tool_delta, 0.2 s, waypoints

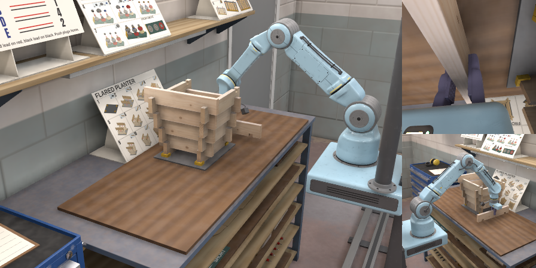R 116 728 1841, 0 100 0, -48 0 -88, 16. Base. Camera 795, 0 39 92, 100 0 0

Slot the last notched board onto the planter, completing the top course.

R500500450500500501484 B500501500
